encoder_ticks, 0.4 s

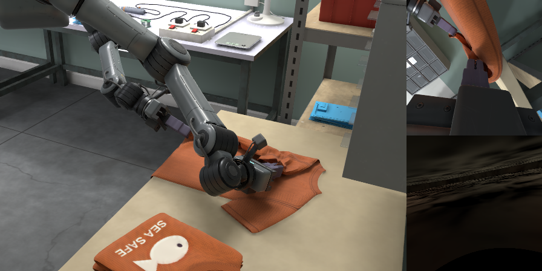R joints 56 11 104 67 21 -105 44, 514 -586 780, 87 39 -31, -41 91 0, 3. L joints 34 -9 -102 75 34 -30 -94, 363 -335 778, 61 -75 -26, 40 57 -72, 2. Torso joints 341. Base. Camera 25 -1396 1366, 30 83 -47, 95 -32 4
2680,2175,3233,2810,2289,857,2551,3,2434,1948,884,2898,2440,1712,975,2,341,0,0,2048

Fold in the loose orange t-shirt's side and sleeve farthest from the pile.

2680,2177,3234,2809,2289,858,2551,1,2421,1958,890,2907,2442,1735,1001,1,341,0,0,2048
